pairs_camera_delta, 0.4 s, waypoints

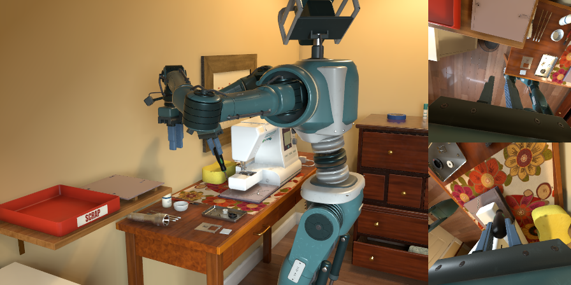R 13 40 1862, 34 92 21, -67 8 74, 25. L -115 8 1324, 1 98 21, 51 -19 84, 23. Base. Camera 1382, -2 -98 -21

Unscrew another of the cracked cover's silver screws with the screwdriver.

R: position x=+1 y=+2 z=+0 rotation rx=-17.4 ry=-47.4 rz=-10.8 grip=-25 | L: position x=+0 y=+0 z=+0
